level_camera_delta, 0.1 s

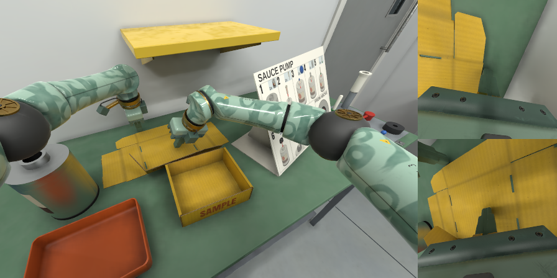R -109 395 422, -48 86 18, 81 35 47, 0. L -270 394 510, -9 98 17, -45 -19 88, 0. Base. Camera 412, 0 66 75, 100 0 0

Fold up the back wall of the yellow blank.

R500512499498500499500 L503504495500500500501 B500500500
